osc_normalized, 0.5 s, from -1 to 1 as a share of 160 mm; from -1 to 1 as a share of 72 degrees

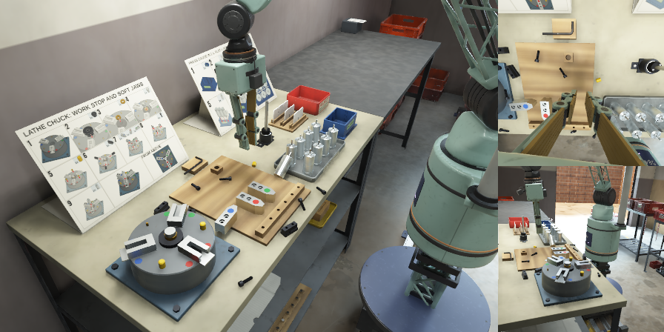R 609 373 140, -12 2 -99, -12 -99 -1, 23. Base. Camera 94 1133 701, 45 -67 -58, -83 -56 1

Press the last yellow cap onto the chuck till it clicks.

[0.073, -0.293, -0.227, -0.032, -0.053, -0.578, 0.74, 0.000, 0.000, 0.000]
